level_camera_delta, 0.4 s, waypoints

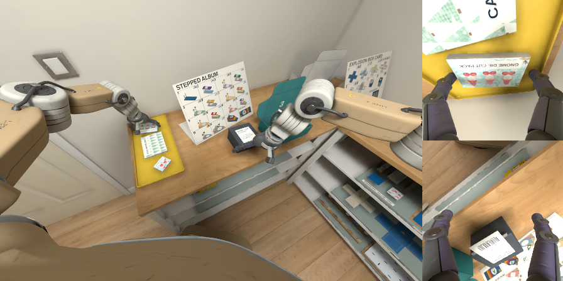R 167 482 320, -21 97 15, -95 -24 18, 126, tips 0 -75 146, 0 74 147. L -359 553 555, -9 91 39, -98 0 -22, 120, tips 0 69 147, 0 -68 147. Base. Head 12 50. Camera 573, 0 77 64, 100 0 0

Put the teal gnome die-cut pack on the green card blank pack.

R501500500t500500500i500500500 L501502500500500500485t500494499i500509500 B500500500
